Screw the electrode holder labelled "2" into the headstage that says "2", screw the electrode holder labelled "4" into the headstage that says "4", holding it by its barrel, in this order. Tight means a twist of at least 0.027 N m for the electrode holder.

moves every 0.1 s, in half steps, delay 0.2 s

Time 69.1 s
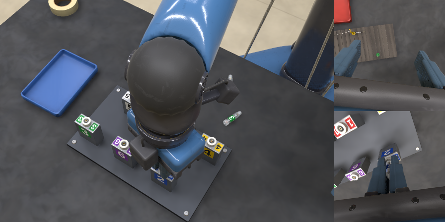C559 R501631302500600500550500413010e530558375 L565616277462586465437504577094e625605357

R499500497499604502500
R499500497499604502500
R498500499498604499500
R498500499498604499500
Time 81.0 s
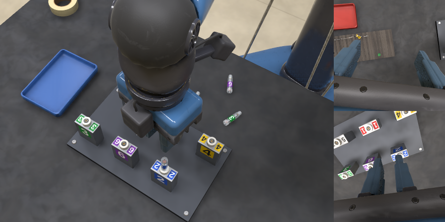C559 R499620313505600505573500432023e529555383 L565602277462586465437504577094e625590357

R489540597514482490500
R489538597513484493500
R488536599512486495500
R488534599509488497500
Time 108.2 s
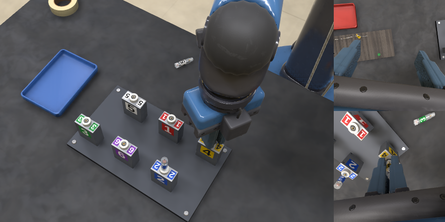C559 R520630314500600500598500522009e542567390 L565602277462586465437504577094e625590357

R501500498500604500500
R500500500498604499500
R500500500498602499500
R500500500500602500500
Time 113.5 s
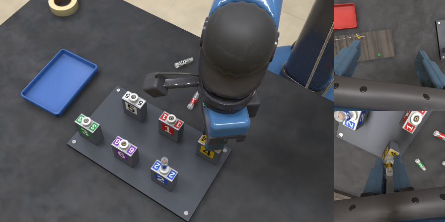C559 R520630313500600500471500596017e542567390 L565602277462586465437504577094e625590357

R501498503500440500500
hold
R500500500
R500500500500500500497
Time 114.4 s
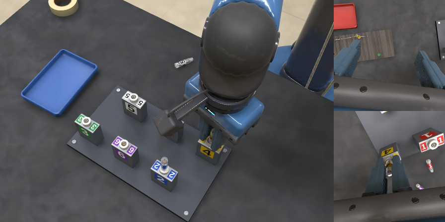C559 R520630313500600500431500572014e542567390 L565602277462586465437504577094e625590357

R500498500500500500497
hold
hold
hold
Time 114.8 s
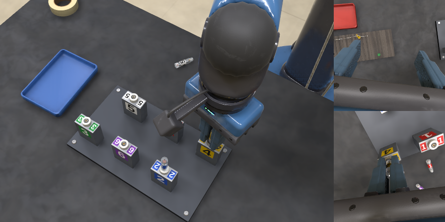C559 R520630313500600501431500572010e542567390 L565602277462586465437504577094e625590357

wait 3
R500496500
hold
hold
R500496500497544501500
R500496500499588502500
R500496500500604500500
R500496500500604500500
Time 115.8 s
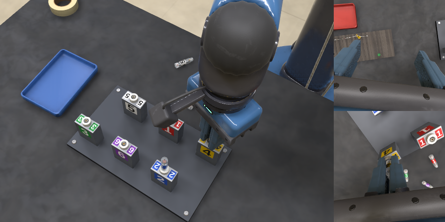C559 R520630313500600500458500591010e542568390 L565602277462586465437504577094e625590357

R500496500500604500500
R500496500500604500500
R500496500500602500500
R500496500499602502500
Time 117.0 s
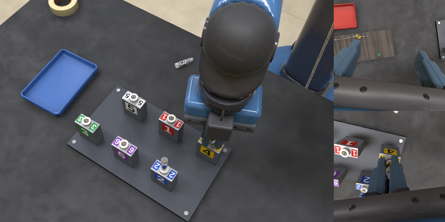C559 R520630313500600500593500464010e542567390 L565602277462586465437504577094e625590357

R500498500500602500500
R500498500500604500500
R500498500500604500500
R500498500500604500500
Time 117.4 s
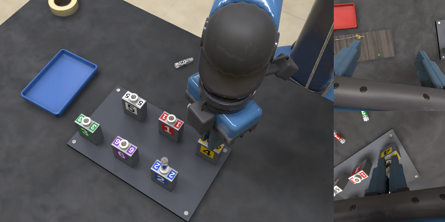C559 R520630313500600500539500408010e542567390 L565602277462586465437504577094e625590357

R500498500500602500500
R500498500500602500500
R500498500500604500500
R500498500500602500500
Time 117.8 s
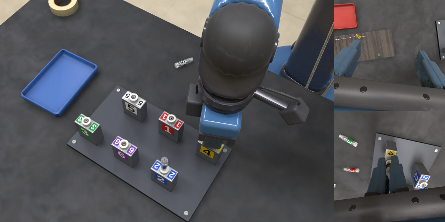C559 R520630313500600500462500407010e542567390 L565602277462586465437504577094e625590357

R500498500500588500500
R500498500500574500500
R500498500499570502500
R500498500499570502500
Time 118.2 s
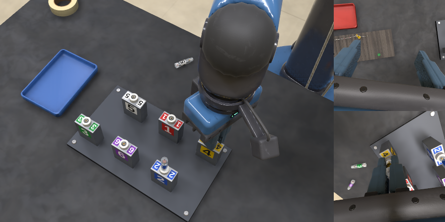C559 R520630313500600500412500452010e542567390 L565602277462586465437504577094e625590357

R500498500500568500500
R500498500500562500500
R500498500500540500500
hold
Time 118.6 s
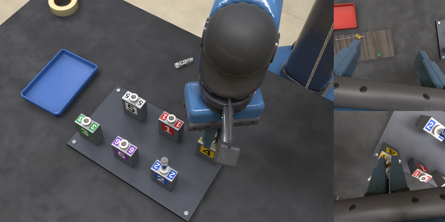C559 R520630313500600500400500500010e542567390 L565602277462586465437504577094e625590357

hold
hold
R502498501500500500508
hold
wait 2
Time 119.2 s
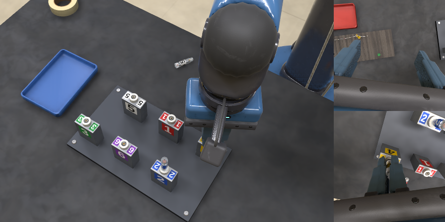C559 R520630313500600500400500507010e542567390 L565602277462586465437504577094e625590357

R499498502
hold
R500486500
R500464500
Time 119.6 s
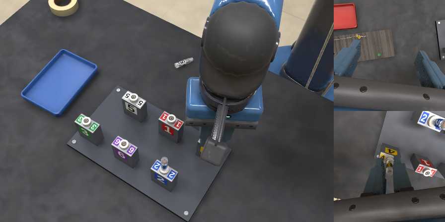C559 R520630313500600500400500507018e542567390 L565602277462586465437504577094e625590357

R501444503493500502506
R502434507486500504500
R505440512477500506512
R505460516470500510500
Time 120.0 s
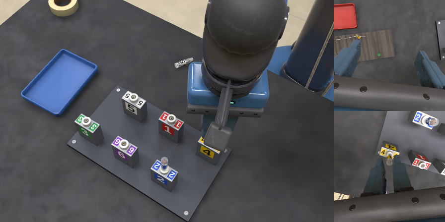C559 R520619314498600495400499507022e543570393 L565602277462586465437504577094e625590357

R505476518465500510507
R504480516464500510500
R504480516464500510507
R505480516465500510500
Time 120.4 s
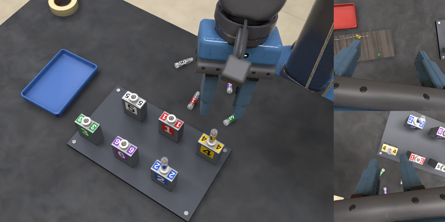C559 R521612317491595470401493508037e547581408 L565602277462586465437504577094e625590357

R505480518465500510507
R505478518464500510500
R505478516464500510506
R505478516465500510500
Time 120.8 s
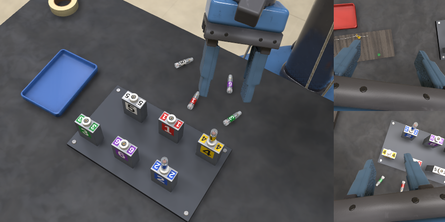C559 R522607321484583446401488510051e552588424 L565602277462586465437504577094e625590357

R504480516470500510504
R503484511475500507500
R502490507484500505500
R501496504493500502500
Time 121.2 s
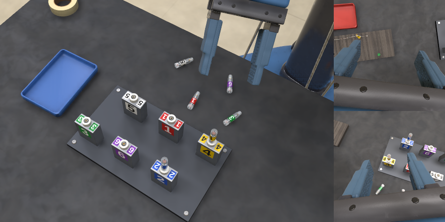C559 R523603324479567428402484514061e556592438 L565602277462586465437504577094e625590357

hold
hold
hold
hold
R500502500
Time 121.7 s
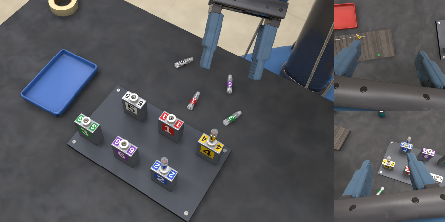C559 R523602325479564426402483514061e557592440 L565602277462586465437504577094e625590357

hold
hold
hold
hold
hold
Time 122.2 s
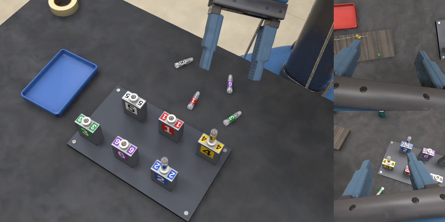C559 R523603325479564426402483514061e557592440 L565602277462586465437504577094e625590357

hold
hold
hold
hold
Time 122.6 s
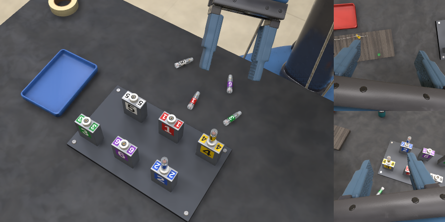C559 R523603325479564426402484514061e557592440 L565602277462586465437504577094e625590357

hold
hold
hold
hold
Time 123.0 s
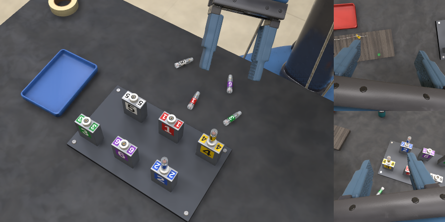C559 R523603325479564426402484514061e557592440 L565602277462586465437504577094e625590357

done
